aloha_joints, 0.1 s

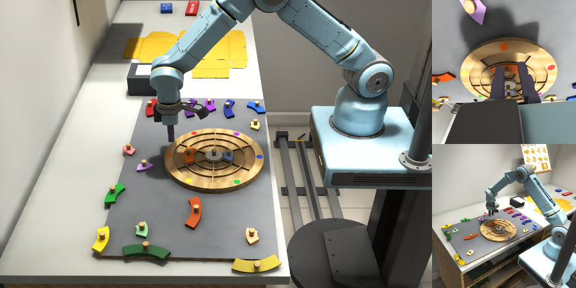R joints -14 45 -1 91 -12 51 -7, 610 133 96, 0 1 -100, 11 -99 -1, 21. Torso joints 520. Base. Camera 461 1224 859, 2 -81 -58, -100 -2 0
[-0.244, 0.779, -0.013, 1.592, -0.212, 0.893, -0.130, 0.29, 0.520, 0.000, 0.000, 0.000]

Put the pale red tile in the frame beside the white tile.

[-0.200, 0.886, -0.008, 1.348, -0.267, 1.056, -0.238, 0.29, 0.520, 0.000, 0.000, 0.000]
